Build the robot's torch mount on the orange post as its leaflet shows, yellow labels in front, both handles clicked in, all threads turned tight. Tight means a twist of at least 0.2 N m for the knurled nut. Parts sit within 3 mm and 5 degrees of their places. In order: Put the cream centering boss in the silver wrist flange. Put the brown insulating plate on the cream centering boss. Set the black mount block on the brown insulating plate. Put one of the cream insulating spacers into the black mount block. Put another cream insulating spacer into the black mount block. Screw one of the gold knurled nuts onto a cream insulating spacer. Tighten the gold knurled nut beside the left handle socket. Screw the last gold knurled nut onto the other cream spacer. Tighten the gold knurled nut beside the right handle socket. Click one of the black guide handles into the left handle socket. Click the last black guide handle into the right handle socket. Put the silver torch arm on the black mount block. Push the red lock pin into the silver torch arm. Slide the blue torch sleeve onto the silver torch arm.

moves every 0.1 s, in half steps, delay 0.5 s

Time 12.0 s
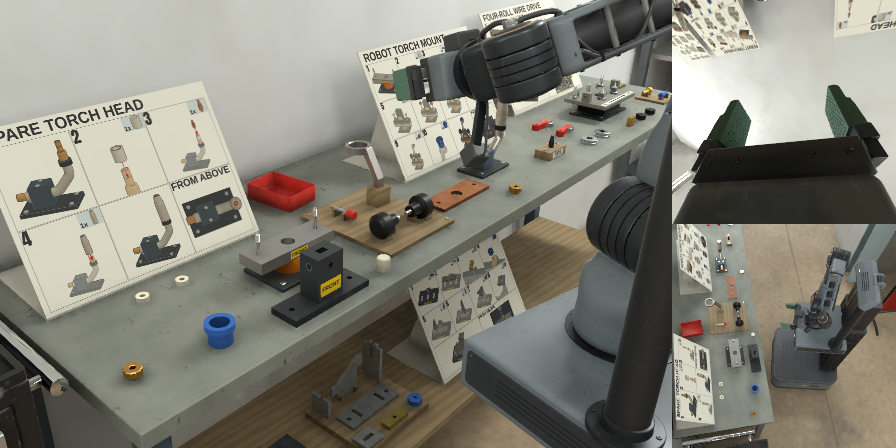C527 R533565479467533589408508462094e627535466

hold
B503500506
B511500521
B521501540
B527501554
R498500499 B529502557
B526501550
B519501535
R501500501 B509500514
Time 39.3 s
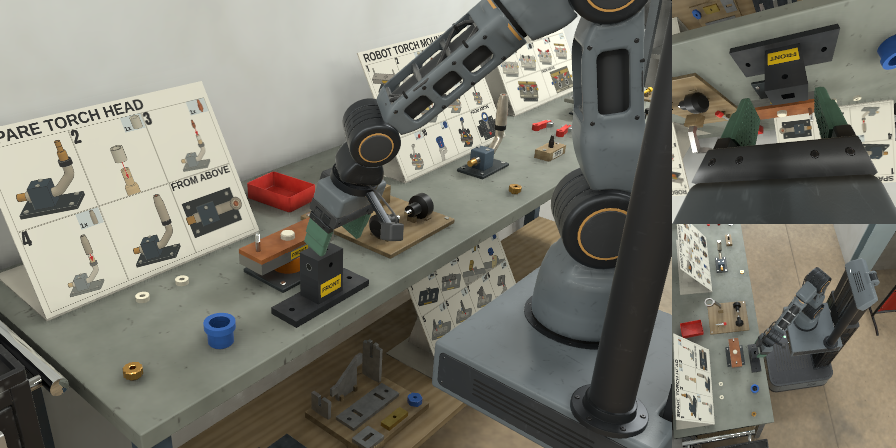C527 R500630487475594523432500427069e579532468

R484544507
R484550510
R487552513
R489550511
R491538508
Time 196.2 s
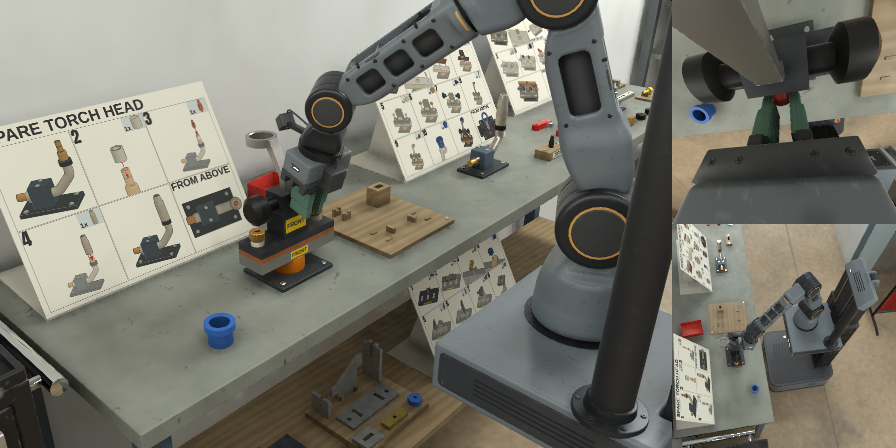C527 R488626505479596519568500573016e567535474

hold
hold
hold
hold
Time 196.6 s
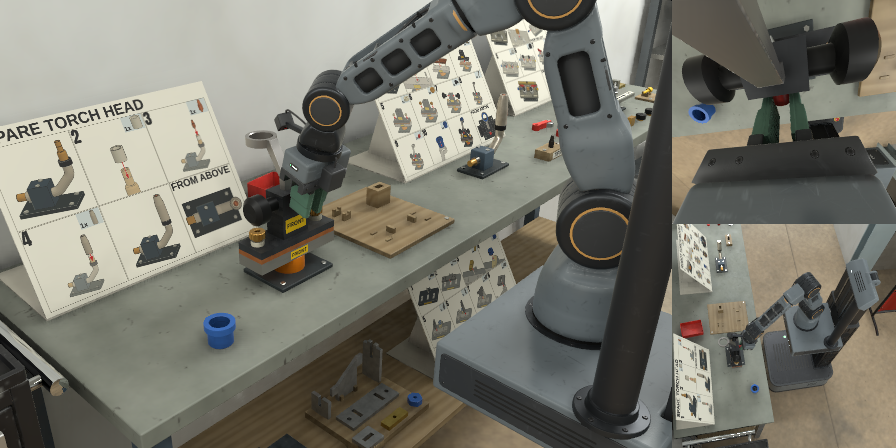C527 R488626505480596519568500573016e567535474

R499500501500500500500
hold
hold
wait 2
R500500500
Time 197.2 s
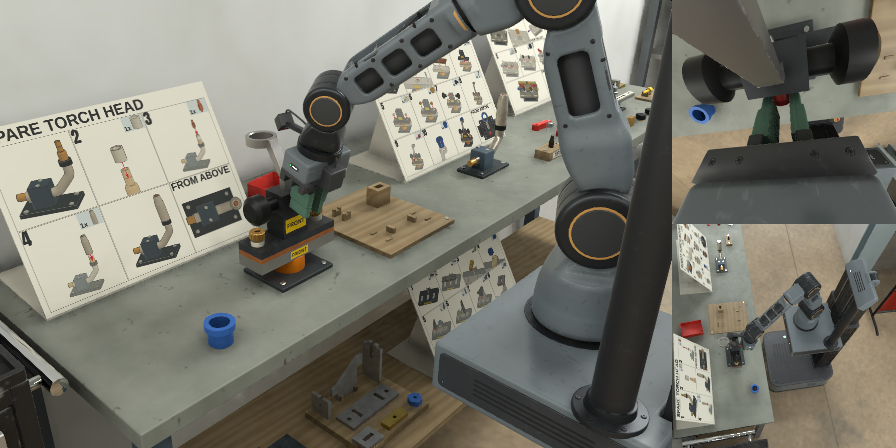C527 R488626505480596519568500573016e567535474

hold
hold
hold
R500500500500500500510
R500500500500500500509
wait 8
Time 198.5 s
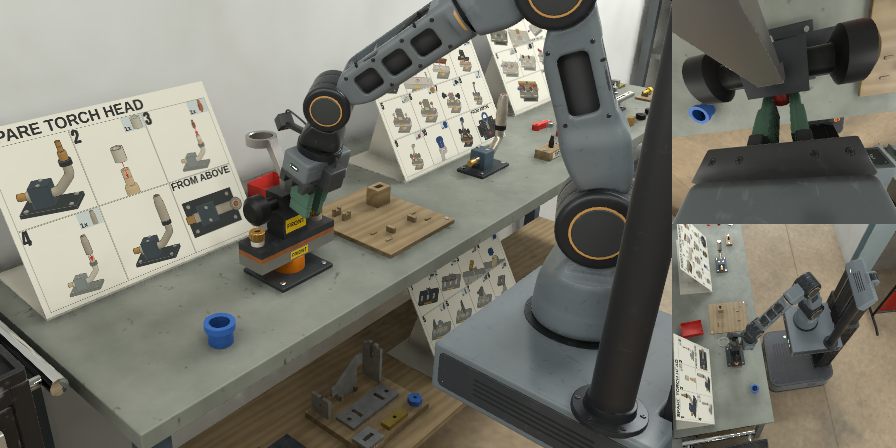C527 R488626505480596519568500573016e568534474

R510492487500498500534
R517484472500494500500
R499484450501484501500
R474492436500472503500
R454498430499464504500
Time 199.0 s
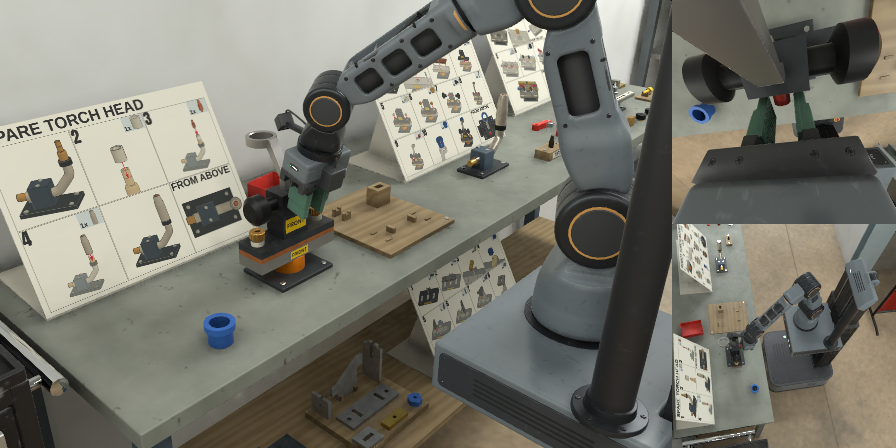C527 R488626505480596519568500573025e568534474

R451500430499462504500
R451500430500462506500
R451502433501462507500
R453506434501462507500
